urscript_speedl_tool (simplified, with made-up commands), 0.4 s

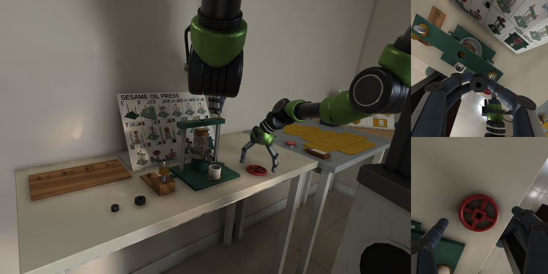R 241 385 878, 0 100 0, 90 0 -43, 113, tips 0 -66 146, 12 65 147, -12 65 147. L 60 177 879, 0 100 0, 39 0 92, 23, tips 0 20 145, 12 -19 146, -12 -20 146. Base. Camera 1242, 2 31 95, 100 -8 0

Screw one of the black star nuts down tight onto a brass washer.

right: speedl(in_tool([0.000, 0.000, 0.000, 0.00, 0.00, 0.00]), a=5)
right: rq_move(25)
right: set_thumb([0.000, 0.000, 0.000])
right: set_index([0.000, 0.000, 0.000])
right: set_middle([0.000, 0.000, 0.000])
left: speedl(in_tool([0.000, 0.040, 0.003, 0.00, 0.00, -0.01]), a=5)
left: rq_move(239)
left: set_thumb([0.000, 0.000, 0.000])
left: set_index([0.000, 0.000, 0.000])
left: set_middle([0.000, 0.000, 0.000])
set_base([0.000, 0.000, 0.000])
